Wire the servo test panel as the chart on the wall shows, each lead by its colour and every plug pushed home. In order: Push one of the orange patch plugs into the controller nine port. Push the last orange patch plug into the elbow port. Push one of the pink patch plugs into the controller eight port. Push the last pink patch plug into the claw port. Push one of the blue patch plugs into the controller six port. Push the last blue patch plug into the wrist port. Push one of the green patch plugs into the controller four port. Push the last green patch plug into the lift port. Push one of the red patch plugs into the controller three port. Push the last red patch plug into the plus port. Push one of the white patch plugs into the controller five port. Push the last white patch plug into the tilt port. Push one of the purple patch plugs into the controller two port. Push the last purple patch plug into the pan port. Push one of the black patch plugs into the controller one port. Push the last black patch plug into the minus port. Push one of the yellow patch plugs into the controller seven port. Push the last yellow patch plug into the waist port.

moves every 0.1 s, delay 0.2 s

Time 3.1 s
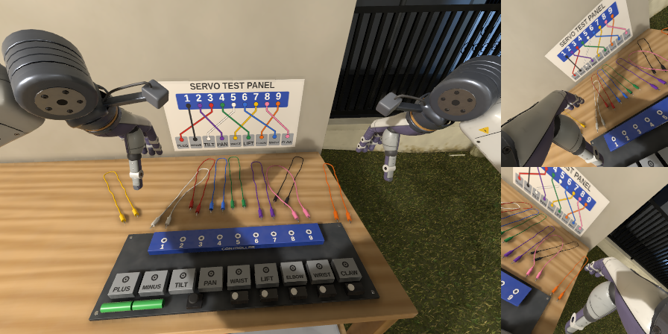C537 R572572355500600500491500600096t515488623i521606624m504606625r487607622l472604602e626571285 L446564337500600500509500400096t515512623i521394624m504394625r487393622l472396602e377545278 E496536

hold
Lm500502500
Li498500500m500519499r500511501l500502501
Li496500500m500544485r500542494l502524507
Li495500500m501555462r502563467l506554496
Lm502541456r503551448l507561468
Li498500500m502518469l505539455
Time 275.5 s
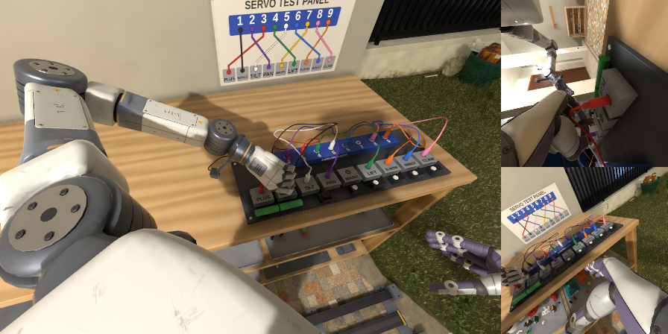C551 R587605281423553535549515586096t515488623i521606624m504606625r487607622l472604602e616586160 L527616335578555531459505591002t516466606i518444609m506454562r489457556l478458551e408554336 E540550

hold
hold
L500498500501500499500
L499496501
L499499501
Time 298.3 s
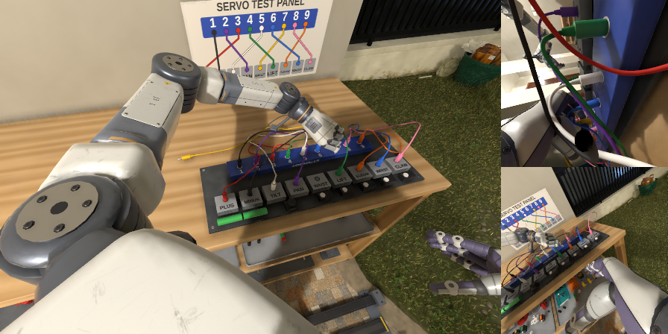C551 R587605281423553535549515586096t515488623i521606624m504606625r487607622l472604602e616585160 L567618374581554521475501597001t517465606i518443608m507455563r490457556l478458551e458558354 E540550

L499507502
L499509502
L499508502
L499509502
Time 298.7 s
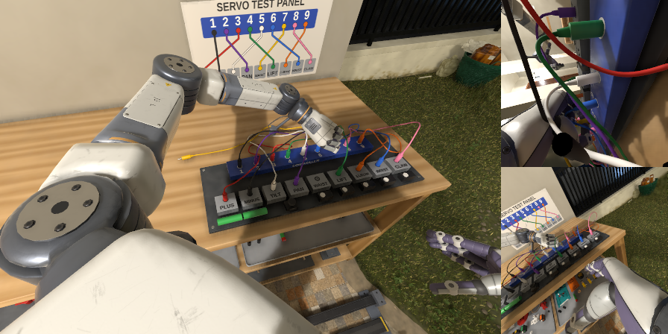C551 R587605281423553535549515586096t515488623i521606624m504606625r487607622l472604602e616585160 L567619374581554521475501597001t517465606i518443608m507455563r490457556l478458551e458559354 E540550

L499511502
L499512502
hold
L499510502
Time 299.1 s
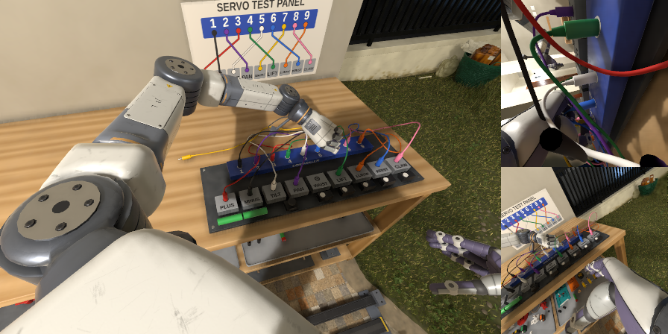C551 R587605281423553535549515586096t515488623i521606624m504606625r487607622l472604602e616586161 L568620375582554521475501597000t516464606i518443608m507455563r490457556l478458551e459560354 E540550

hold
hold
L499504501
L499501500
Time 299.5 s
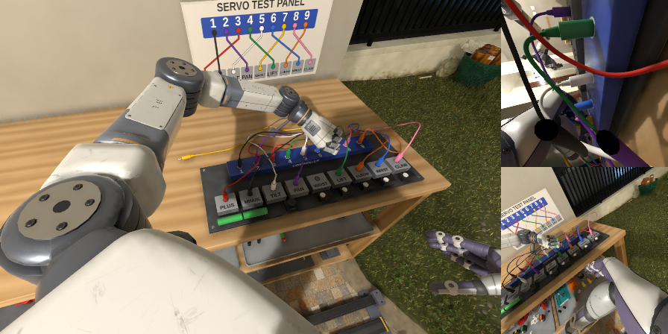C551 R587605281423553535549515586096t515488623i521606624m504606625r487607622l472604602e616586161 L568621375581554521475501597000t517464606i518443608m507455563r490457556l478458551e459561354 E540550

hold
hold
hold
Lt503484491i504516489m500500501r500500501
Lt502492497i502507495m500501505r500501502l501502502
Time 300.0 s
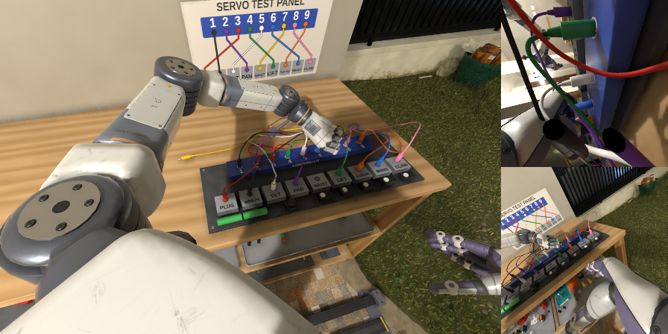C551 R587605281423553535549515586096t515488623i521606624m504606625r487607622l472604602e616585160 L567620374581554521475501597001t517465606i518443608m507455563r490457556l478458551e459560354 E540550

Lt501502500i500496498m500502508r500502505l500501505
Lt500506500i499492499m500500506r500503508l500502505
Lt500507500i498492500m500500506r500502507l500501504
Lt500507501m500500504l500500502
Lt500504501i500499501r500500502l500500502
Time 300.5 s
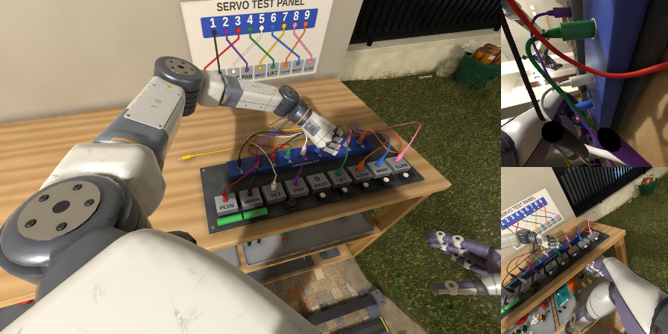C551 R587605281423553535549515586096t515488623i521606624m504606625r487607622l472604602e616585160 L567621374581555521475501597006t517468606i518438607m507456570r490460563l478460556e459560354 E540550

Lt500500501
L498498500t500498500i500501500l501500502
L493496499
L492489498
